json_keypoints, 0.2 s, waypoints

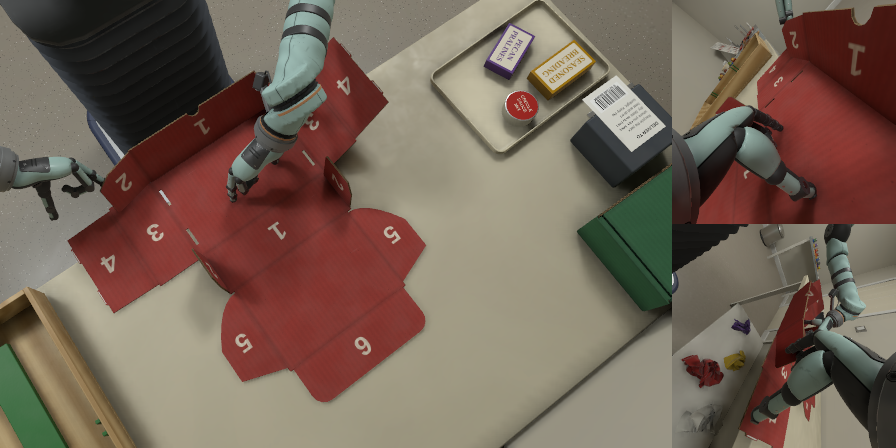R 377 -231 47, 46 0 -89, 14 99 8, 60, tips 12 -10 103, 14 88 104, 5 37 62. L 494 11 12, 1 -1 -100, -16 99 -1, 58, tips 13 10 102, 13 -84 105, 5 -37 62. Base. Camera 863 -96 966, -23 17 -96, 59 81 1
{"right": {"points": [321.5, -230.8, 153.9, 370.8, -270.2, 44.3, 382.4, -191.1, 50.4], "thumb": [12.5, -10.2, 103.3], "index": [13.6, 88.1, 104.2], "middle": [5.2, 36.8, 62.5]}, "left": {"points": [493.3, 13.0, 131.9, 487.8, 49.8, 11.3, 500.4, -26.9, 12.4], "thumb": [12.5, 9.8, 102.2], "index": [12.9, -84.5, 104.9], "middle": [5.3, -36.6, 62.3]}, "base": [0.0, 0.0, 0.000]}

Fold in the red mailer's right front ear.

{"right": {"points": [347.3, -213.4, 170.4, 391.6, -252.9, 58.6, 403.5, -173.6, 64.2], "thumb": [12.5, -10.3, 103.2], "index": [12.8, 88.2, 104.2], "middle": [5.2, 36.9, 63.1]}, "left": {"points": [493.5, 13.4, 121.3, 488.6, 44.2, 1.3, 498.8, -17.6, 1.3], "thumb": [13.0, 6.1, 102.8], "index": [13.7, -73.9, 107.0], "middle": [5.3, -36.6, 62.4]}}
